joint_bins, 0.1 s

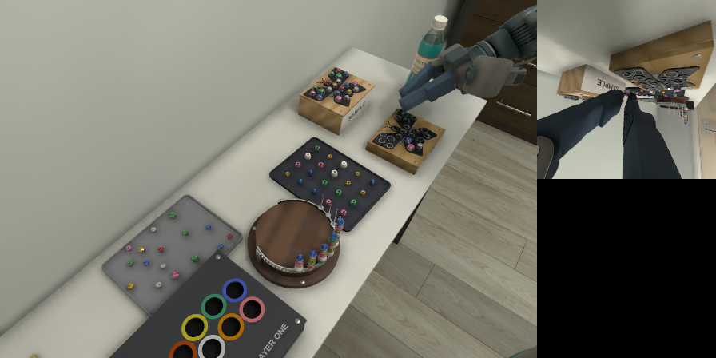R joints 75 68 71 55 79 -131, 380 -522 70, 70 50 -51, -50 85 15, 7. Torso joints 103. Base. Camera 410 145 565, 25 -58 -78, -92 -39 0

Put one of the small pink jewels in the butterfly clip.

128 128 128 128 128 128 22 128 128 128 128
